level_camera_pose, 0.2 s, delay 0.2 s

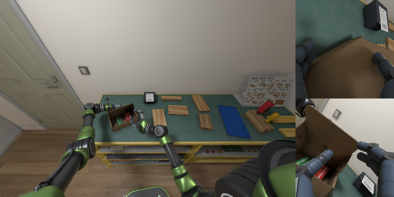R -102 624 460, -62 -9 78, 62 -67 41, 45, tips 0 -31 145, 12 31 146, -12 31 147. L -251 730 607, 52 68 52, 83 -54 -12, 111, tips 0 65 146, 12 -64 147, -12 -64 147. Base. Camera 840, 0 71 70, 100 0 0
R475656365438491578562433541045t500500500i500500500m500500500 L437682402552568552583446488111t500500500i500500500m500500500 B500500500

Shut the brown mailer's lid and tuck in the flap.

R457637371443475578546412506045 L437682402552568552583446488112
